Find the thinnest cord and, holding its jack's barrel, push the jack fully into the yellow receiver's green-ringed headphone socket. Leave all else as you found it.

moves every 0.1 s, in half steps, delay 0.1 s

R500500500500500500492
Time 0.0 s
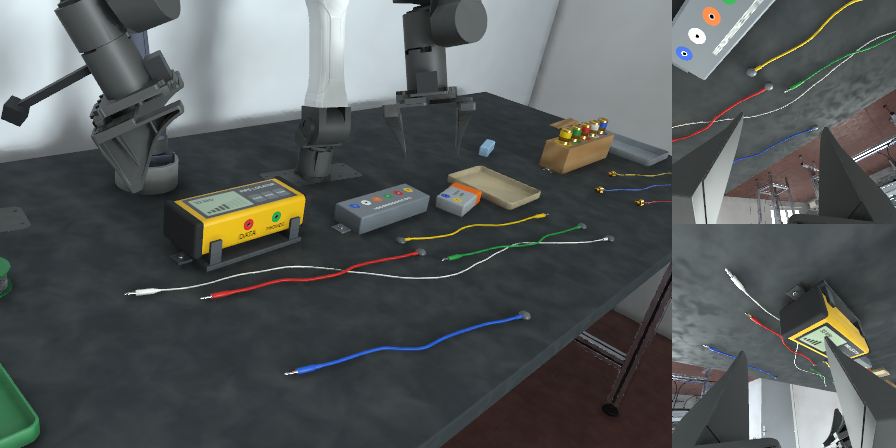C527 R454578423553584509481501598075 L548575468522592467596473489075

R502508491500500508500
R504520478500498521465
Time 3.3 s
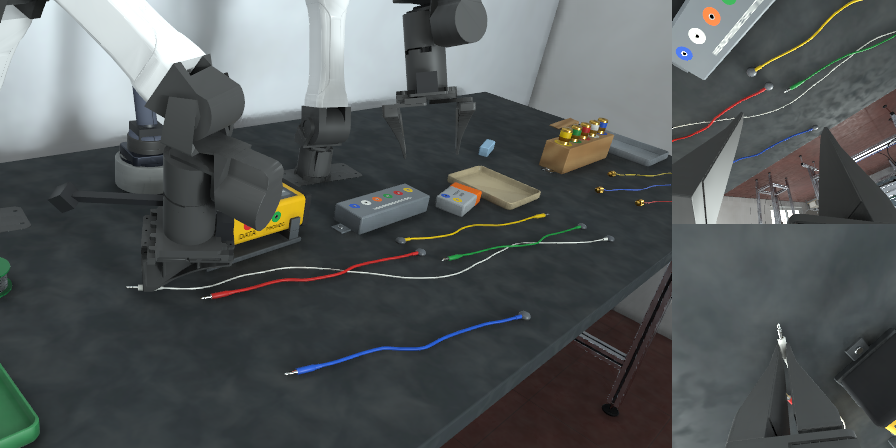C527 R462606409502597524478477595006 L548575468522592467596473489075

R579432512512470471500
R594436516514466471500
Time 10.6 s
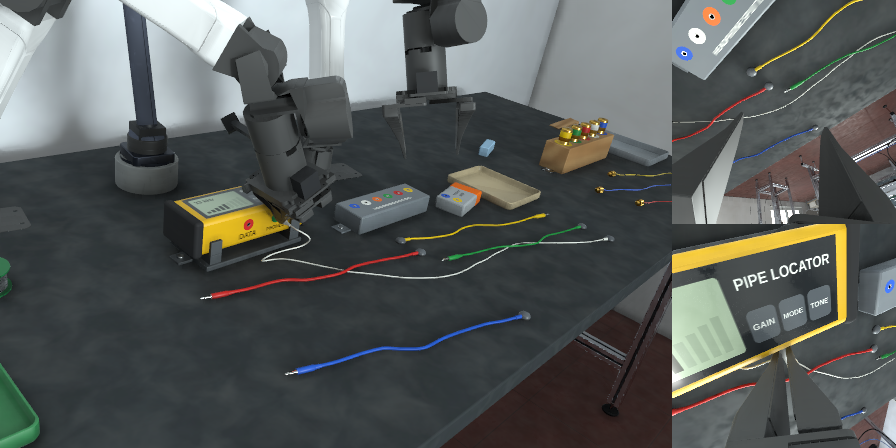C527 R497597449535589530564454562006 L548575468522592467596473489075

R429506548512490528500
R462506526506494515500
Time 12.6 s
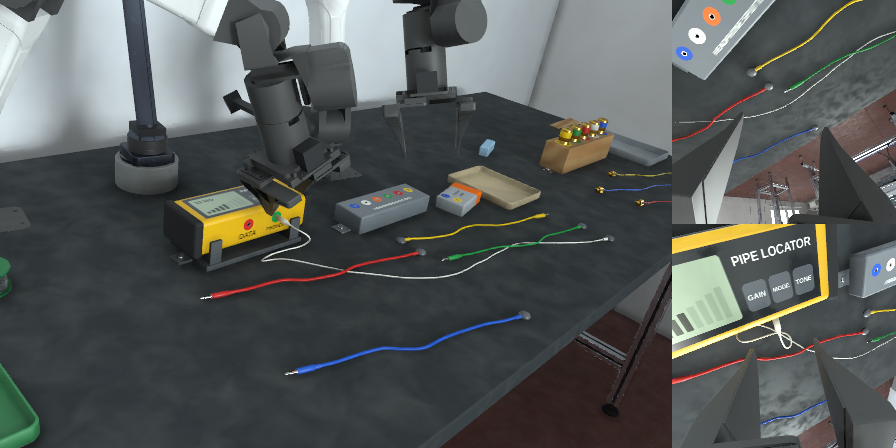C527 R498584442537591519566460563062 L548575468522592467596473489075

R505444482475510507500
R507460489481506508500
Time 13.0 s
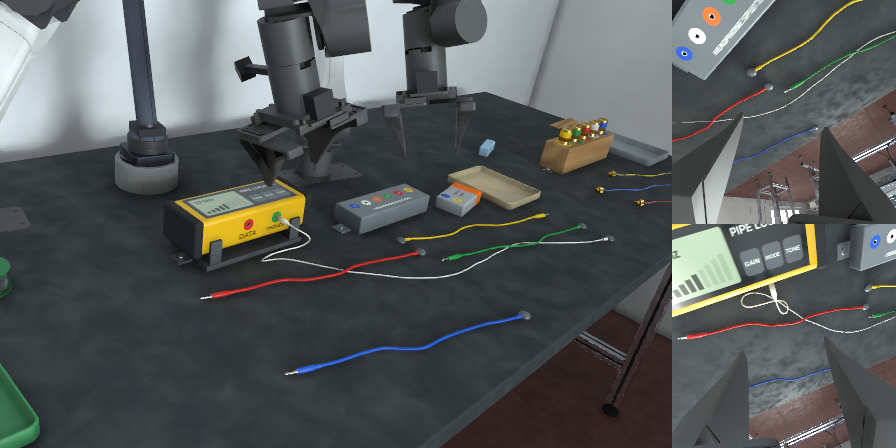C527 R500575439535594505570470564075 L548575468522592467596473489075

hold
R502502499
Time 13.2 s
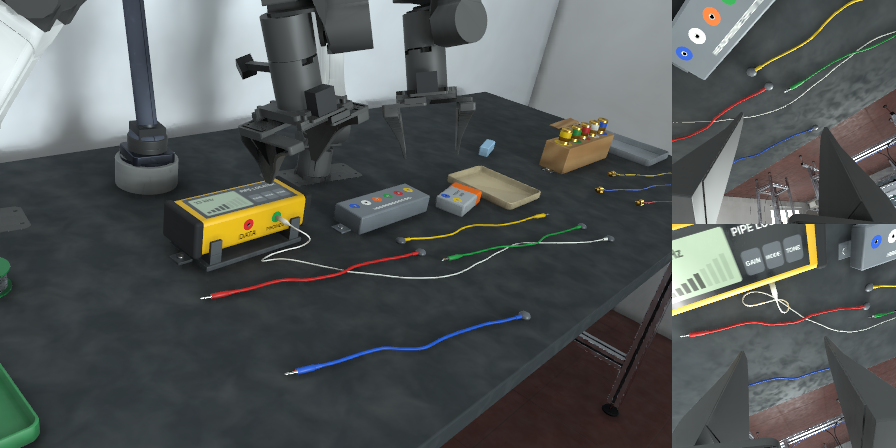C527 R499575439534594505571471564075 L548575468522592467596473489075

R502502499
hold
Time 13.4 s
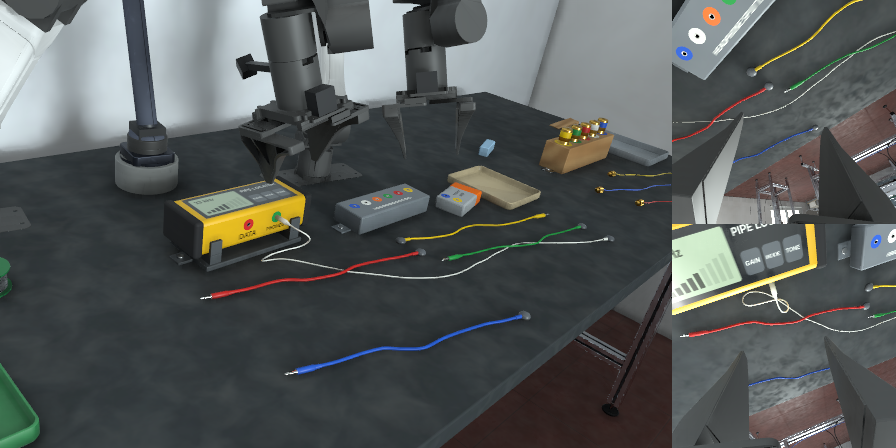C527 R499575439534594505571470564075 L548575468522592467596473489075

hold
hold
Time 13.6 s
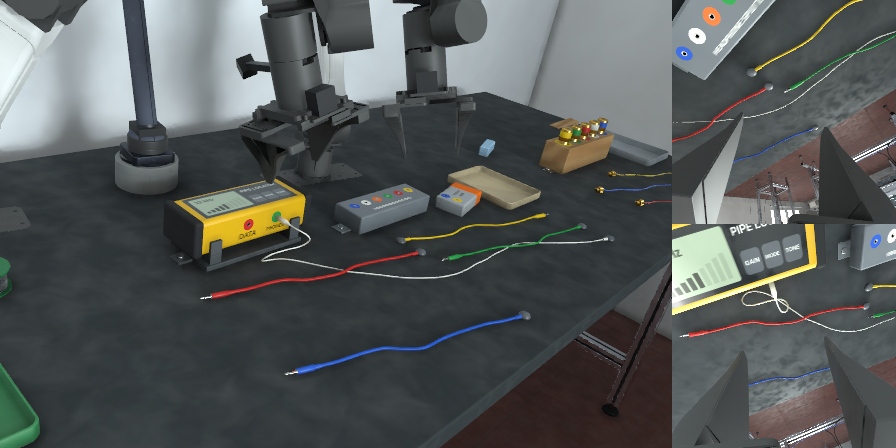C527 R499575439535594505571470564075 L548575468522592467596473489075

hold
hold
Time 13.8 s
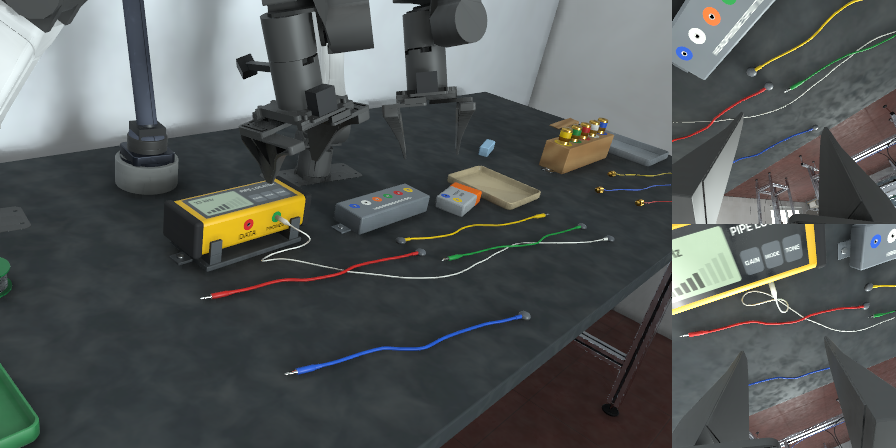C527 R499575439535594505571470564075 L548575468522592467596473489075

done
